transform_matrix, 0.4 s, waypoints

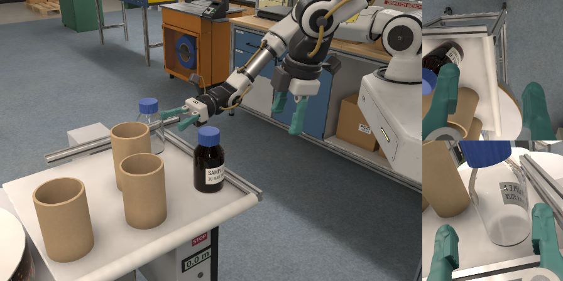R 640 -99 1071, 72 68 -14, 68 -73 0, 72. L 367 150 1209, 15 -8 -98, -41 90 -14, 62. Camera 431 834 1516, 10 -88 -47, -99 -12 0
right matrix: 0.098 0.682 0.724 0.640 0.097 -0.731 0.676 -0.099 0.990 0.004 -0.138 1.071; gripper: 0.072
left matrix: -0.900 -0.407 0.155 0.367 -0.423 0.902 -0.084 0.150 -0.105 -0.141 -0.984 1.209; gripper: 0.062

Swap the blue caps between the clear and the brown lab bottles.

right matrix: 0.100 0.675 0.731 0.649 0.098 -0.738 0.668 -0.104 0.990 0.005 -0.140 1.071
left matrix: -0.901 -0.407 0.152 0.367 -0.422 0.903 -0.082 0.150 -0.104 -0.138 -0.985 1.210
